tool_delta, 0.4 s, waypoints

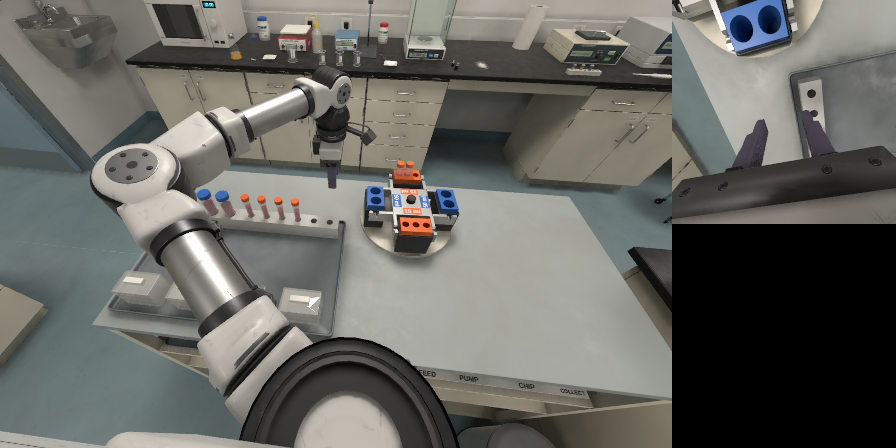R -7 439 529, 1 100 1, -9 1 -100, 44. Base. Head 6 50. Camera 609, 0 77 64, 100 0 0

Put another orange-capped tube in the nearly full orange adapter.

R402553513499500502500 B500500500
